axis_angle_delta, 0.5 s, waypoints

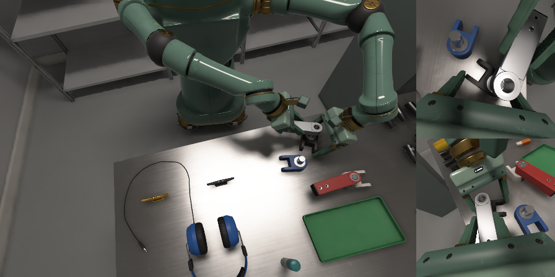R 613 286 78, 15 69 -70, 98 -22 -2, 35. L 644 337 20, 2 -51 -86, -100 -4 0, 87. Camera 941 16 684, -46 -4 -89, 6 100 -7

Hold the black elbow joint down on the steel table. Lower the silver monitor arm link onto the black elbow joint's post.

right position: 0.1 0.0 -1.0; rotation: 0.87 -0.26 -0.42 0.2; gripper: 2.5
left position: 0.0 0.0 -0.3; rotation: 0.10 0.74 0.67 0.1; gripper: 7.7
